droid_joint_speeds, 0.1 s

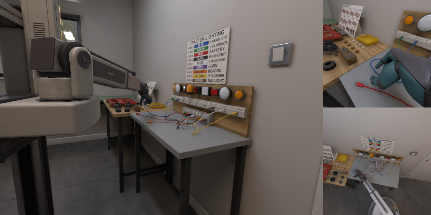R joints -60 80 155 14 -29 24, 390 715 874, -25 47 -85, 80 60 10, 11, tips 15 27 122, 15 68 123, 7 37 86, -9 32 78, -18 32 70. Torso joints 634. Base. Camera 258 -610 1074, 21 96 -17, 98 -21 2

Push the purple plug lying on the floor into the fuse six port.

[0.01, 0.02, -0.006, 0.01, -0.02, -0.01, 0.89, 0.000, 0.000, 0.000, 0.000, 0.000, 0.000, 0.000, 0.000, 0.000, 0.000, 0.000, 0.000, 0.000, 0.000, 0.000, 0.000, 0.000, 0.000, 0.00]
